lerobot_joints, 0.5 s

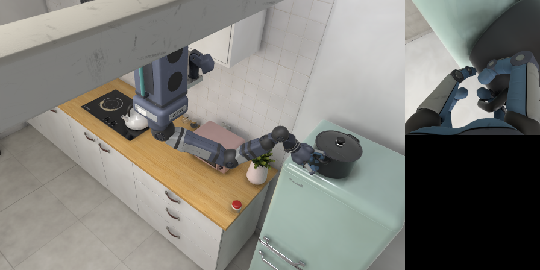R joints 60 64 79 1 -92 -3, 352 -609 670, 39 -67 -63, 35 -52 78, 7, tips 0 0 146, 23 0 108, 0 23 108, -23 0 108. Torso joints 684. Base. Camera -749 -787 1680, 60 45 -66, 64 -77 6
{"j1.pos": 59.9, "j2.pos": 64.2, "j3.pos": 78.9, "j4.pos": 0.8, "j5.pos": -92.0, "j6.pos": -3.2, "grip.pos": 5, "thumb_x.pos": 0.0, "thumb_y.pos": -0.1, "thumb_z.pos": 146.2, "index_x.pos": 23.1, "index_y.pos": 0.0, "index_z.pos": 108.1, "middle_x.pos": 0.0, "middle_y.pos": 22.7, "middle_z.pos": 107.9, "ring_x.pos": -22.9, "ring_y.pos": -0.2, "ring_z.pos": 107.9, "t1.pos": 684.0, "forward.pos": 0.0, "left.pos": 0.0, "turn_left.pos": 0.0}

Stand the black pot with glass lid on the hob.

{"j1.pos": 59.5, "j2.pos": 54.7, "j3.pos": 89.2, "j4.pos": 1.7, "j5.pos": -73.3, "j6.pos": -4.2, "grip.pos": 5, "thumb_x.pos": 0.0, "thumb_y.pos": -0.8, "thumb_z.pos": 146.6, "index_x.pos": 23.5, "index_y.pos": 0.1, "index_z.pos": 108.1, "middle_x.pos": 0.2, "middle_y.pos": 23.6, "middle_z.pos": 108.1, "ring_x.pos": -23.1, "ring_y.pos": -0.2, "ring_z.pos": 107.8, "t1.pos": 684.1, "forward.pos": 0.0, "left.pos": -0.1, "turn_left.pos": 0.0}
